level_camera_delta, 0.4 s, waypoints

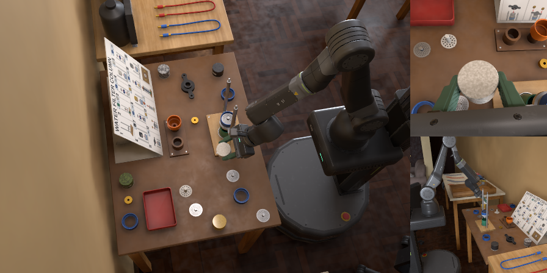R 109 1318 573, -59 80 -1, -19 -13 97, 51. Base. Camera 1499, 3 90 43, 100 -3 0

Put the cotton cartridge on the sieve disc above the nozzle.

R588479567495491509489 B500500500
